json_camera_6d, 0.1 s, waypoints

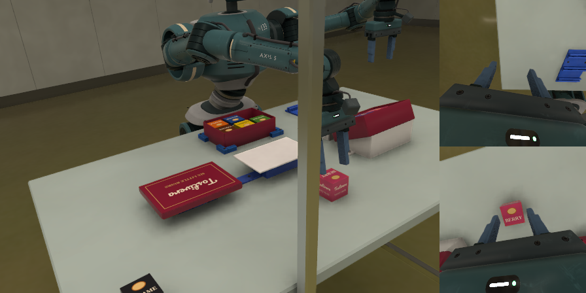R 241 36 810, 18 95 25, -85 28 -45, 58. L 551 -307 1300, 8 90 42, -94 21 -27, 66. Base. Camera 469, -8 -90 -42
{"right": {"position": [0.241, 0.036, 0.810], "rotation": [0.500, 0.131, -0.856, -0.847, 0.279, -0.452], "gripper": 0.058}, "left": {"position": [0.551, -0.307, 1.300], "rotation": [0.335, 0.371, -0.866, -0.939, 0.211, -0.273], "gripper": 0.066}, "base": [0.000, 0.000, 0.000]}

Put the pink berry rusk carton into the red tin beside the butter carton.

{"right": {"position": [0.244, 0.050, 0.819], "rotation": [0.510, 0.132, -0.850, -0.841, 0.281, -0.461], "gripper": 0.058}, "left": {"position": [0.551, -0.306, 1.301], "rotation": [0.335, 0.371, -0.866, -0.939, 0.211, -0.273], "gripper": 0.066}, "base": [0.001, -0.001, 0.001]}
